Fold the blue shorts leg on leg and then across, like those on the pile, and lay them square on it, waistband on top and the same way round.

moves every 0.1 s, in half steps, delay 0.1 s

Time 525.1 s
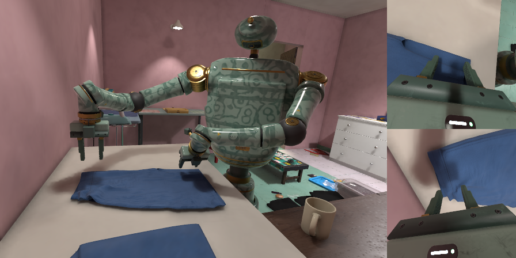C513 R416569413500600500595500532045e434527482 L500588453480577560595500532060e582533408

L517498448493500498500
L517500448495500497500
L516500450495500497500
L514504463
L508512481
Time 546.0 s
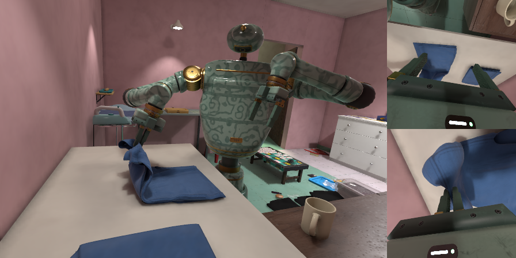C513 R451561427464592484584540537008e428523493 L560532427470595493524500403110e646502430

hold
hold
R515492506497500505500
R531486513496500511500
R538488515496500511500
R538492515496500508500
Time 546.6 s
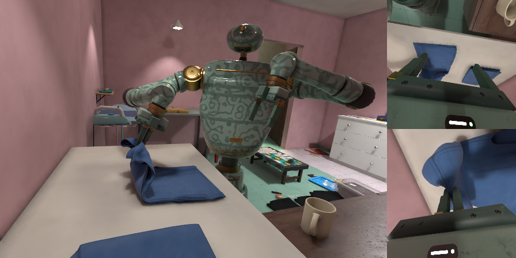C513 R455559429459590482582544536008e429522490 L560532427470595493524500403110e646502430

R537496517498500507500
R537498517498500507500e504480471
R537500517496500508500e503472466
R537502517496500508500e507474464
R537504517496502508500e511476460
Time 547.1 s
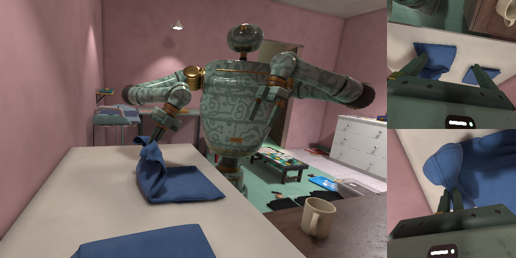C513 R465559433453586479579551534008e430517482 L560532427470595493524500403110e646502430

R537504517498502507500e517476455
R535506518498500507500e517472455
R535508518498500507500e522470451
R534508516496500508500e527470447
R533510515496500508500e531470446
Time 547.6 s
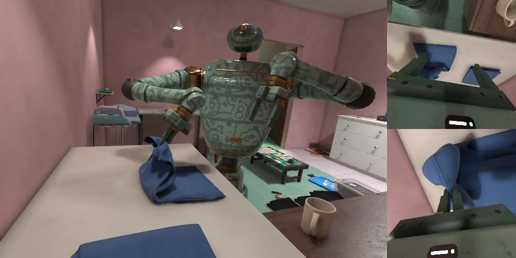C513 R475561437447582477575558532008e436510469 L560532427470595493524500403110e646502430

R533512515498500507500e537470447
R531512516498500507500e544470446
R530514514496500508500e548474445
R529516513496500508500e552476447
R526516513498500507500e558474450
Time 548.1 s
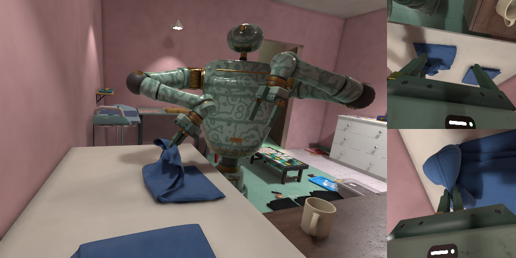C513 R483565441441577474570564530008e448502455 L560532427470595493524500403110e646502430

R526518513498502507500e560480453
R526520513496502508500e561486455
R524520511496500508500e562496462
R523520509496500508500
R522522511498500507500
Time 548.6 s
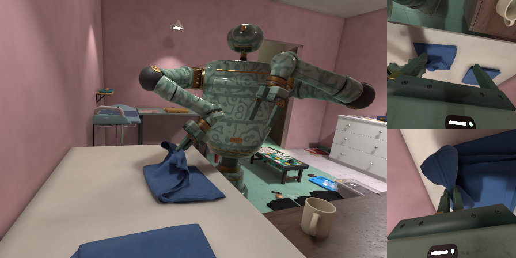C513 R490571444436571472565570528008e464500444 L560532427470595493524500403110e646502430

R519524510498500507500
R518524509496500508500
R516526507496500508500
R513526507498500507500
R512526506498500507500
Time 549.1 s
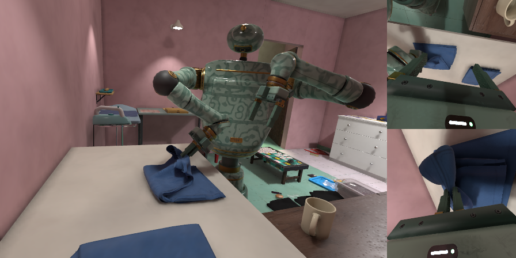C513 R495578446431565470560576526008e477504439 L560532427470595493524500403110e646502430

R509524505498500507500e533526496
R507514505498500504500
R501504502
hold
hold
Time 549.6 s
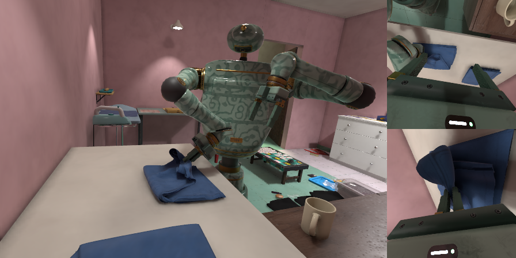C513 R496582447428562469557578525008e481508438 L560532427470595493524500403110e646502430

hold
hold
hold
R504506502498500501500
R507512505e523504497
R508514504497498503500e529504494
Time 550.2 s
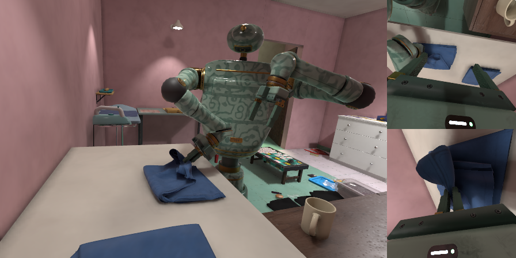C513 R497584447428562469557579524008e483508438 L560532427470595493524500403110e646502430

R508512504e527504496
R507514505500500503500
R507512502
R505508503498500501500
R503500503498500501507
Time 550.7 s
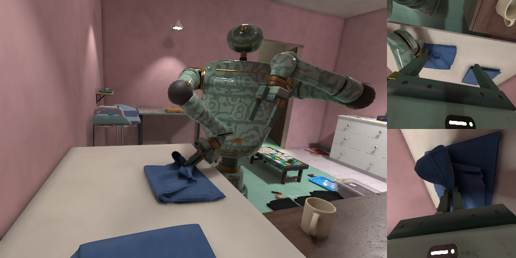C513 R498587448427560468555580524008e489510438 L560532427470595493524500403110e646502430

R503498503500500500500
R504496502500500500515
hold
R501496502500500500522
R501496502
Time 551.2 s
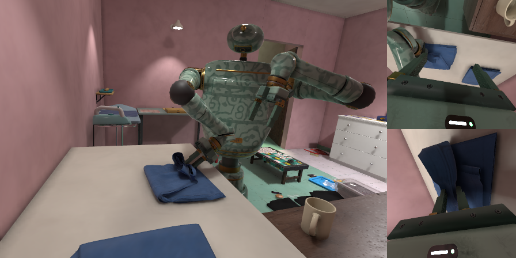C513 R499586448427560468555580524030e490510437 L560532427470595493524500403110e646502430

R501496502500500500507
hold
R501498502500500500508
R504496502
R504496502
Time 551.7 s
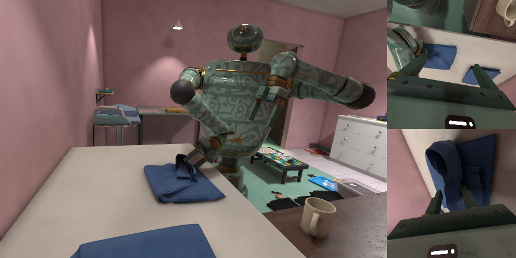C513 R500586448427560468555580524045e490509437 L560532427470595493524500403110e646502430

R508496504502500493500
R513494507507500487505
R515492509507500484500
R513492507507500484500
R515492509507500484500
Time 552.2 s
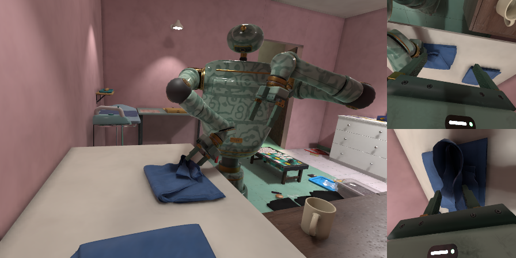C513 R503584450434569471564572528050e484508438 L560532427470595493524500403110e646502430

R515492509507500484505e464506509
R516494507507500484500e462508510
R515494506507500484500e465508511
R515492509507500484500e468506511
R515492509507500484505e469506512
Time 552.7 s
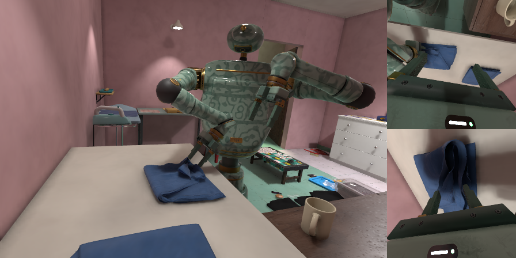C513 R507582451446581476574559532055e475510440 L560532427470595493524500403110e646502430

R516492507506500485500e470508511
R513492507507500484503e467508514
R511484507509500480500e454504520
R508474504509500477504e442500527
R508470504510500474500
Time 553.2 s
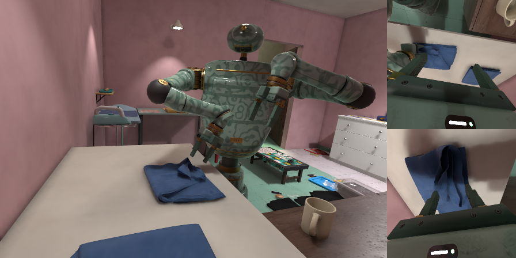C513 R510578453461590483583543536067e464511445 L560532427470595493524500403110e646502430

R508468504510500474503
R507470505511500476500
R505472503511500476500
R504482502
R501494502502500496500
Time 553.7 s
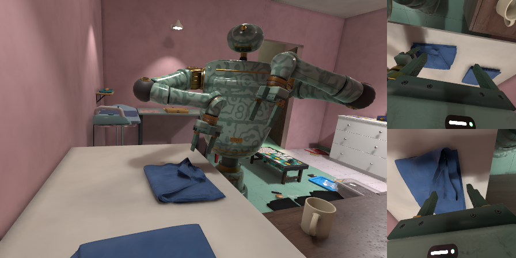C513 R512571453481598491590521539070e451510453 L560532427470595493524500403110e646502430

hold
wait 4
R501500502
hold
hold
hold
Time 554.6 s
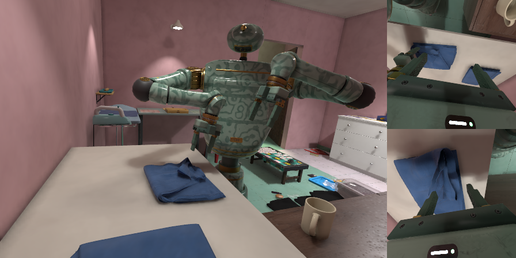C513 R512571454481598491589521539070e451510453 L560532427470595493524500403110e646502430

R478500492502500496489
R456502481503502495478
R447502476503502495500
R449502475502500493489
R450502476502500493500e451506560
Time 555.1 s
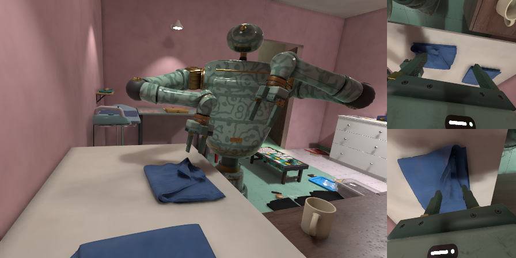C513 R502572449485599494591516539037e439511465 L560532427470595493523500403110e646502430

R450502476502500493489
R448502478503500495500
R448502478503500495489
R450502476502502496500
R451502478501502494495
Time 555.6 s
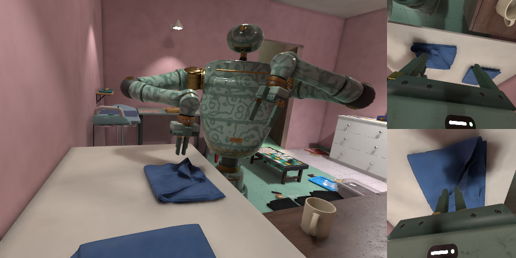C513 R488572442491599496591510539015e430510478 L560532427470595493524500403110e646502430

R458512480
R465522482
R467528485
R471530487500500500500
R488536494
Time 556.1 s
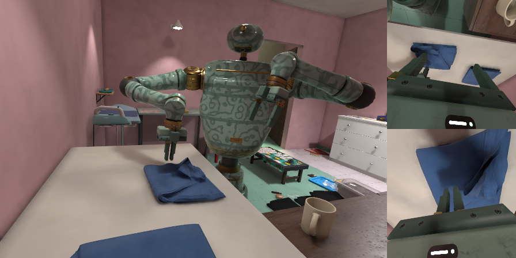C513 R478578438492600497592508539010e427511485 L560532427470595493524500403110e646502430

R504542502500500500503
R512546506
R513542507
R519526510498500501495
R529508513497500503500
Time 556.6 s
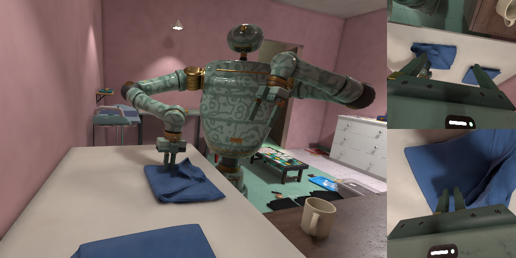C513 R481589439492600497592508539008e430516483 L560532427470595493524500403110e646502430

R533500515498500504500
R535498515
R535498515500500503500
R533500515498498504500
R533500515
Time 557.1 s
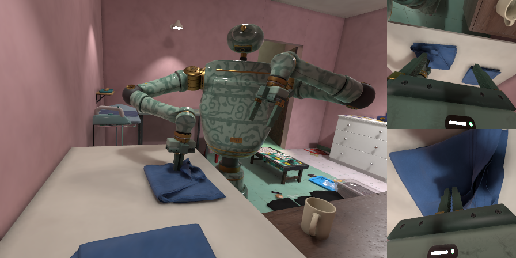C513 R490589443489599496591512539006e433519478 L560532427470595493524500403110e646502430

R533500515498500501500
R533498515500500503500
R533498515498500504500
R534500513
R534500513500500503500
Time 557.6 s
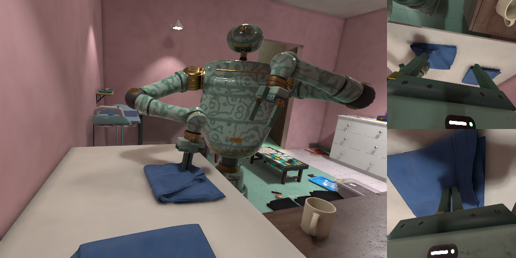C513 R499589446487599494591515539006e438522471 L560532427470595493524500403110e646502430

R533498515498500504500
R533500515
R533500515500500503500
R534500516500500503500
R533498515498500504500
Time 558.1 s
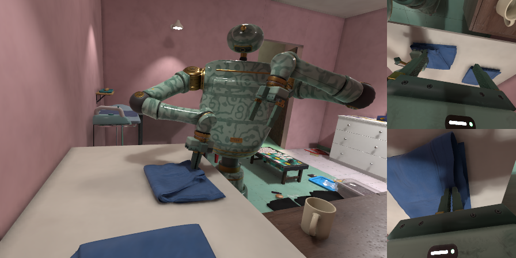C513 R508589450483598493590518539006e446525464 L560532427470595493524500403110e646502430

R533498515
R533500515500500503500
R531498513
R522486511500500500500
R512474506500500497500
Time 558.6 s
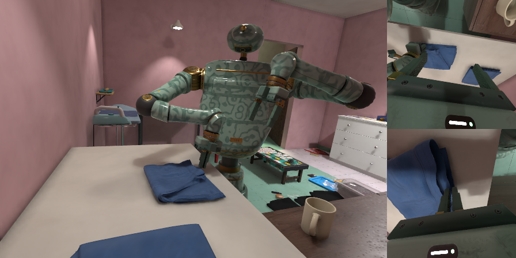C513 R516588453481598492590520539006e454526457 L560532427470595493524500403110e646502430

R505468503502500496500
R501466502503500495511
R488466492502500493500
R473466483502500493511
R465466479502500493500
